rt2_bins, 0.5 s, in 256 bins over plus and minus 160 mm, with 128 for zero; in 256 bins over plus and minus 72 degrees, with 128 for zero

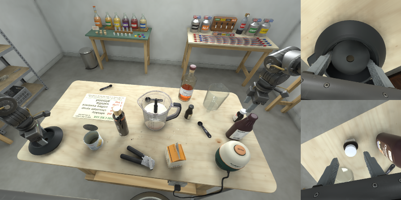R 617 -482 141, -1 -1 -100, -97 23 1, 58. L 385 592 37, -1 0 -100, -73 -68 1, 82. Base. Head 5 49. Camera 128 7 692, 66 6 -75, 9 -100 0

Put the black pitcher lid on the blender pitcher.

0 128 128 128 128 128 128 120 127 124 173 128 128 128 49 128 128 128 128 128
